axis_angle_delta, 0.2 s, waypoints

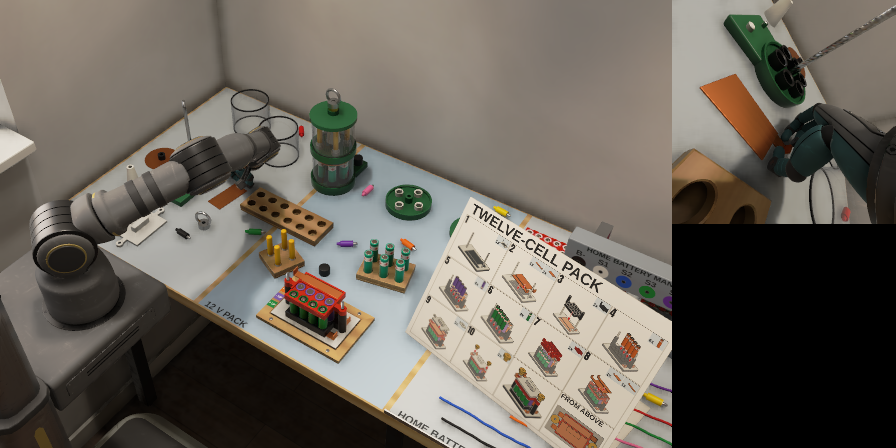R 574 57 818, 21 -1 -98, 11 99 1, 4, tips 15 26 90, 16 50 91, 5 36 62. Base. Camera -459 -913 2029, 60 40 -69, 56 -83 0

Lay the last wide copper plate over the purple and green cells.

position: 0.0 0.0 -0.2; rotation: -0.99 0.15 -0.04 0.1; gripper: 0.0; thumb: 0.0 0.4 -0.2; index: 0.0 -0.5 -0.2; middle: 0.0 0.0 -0.2
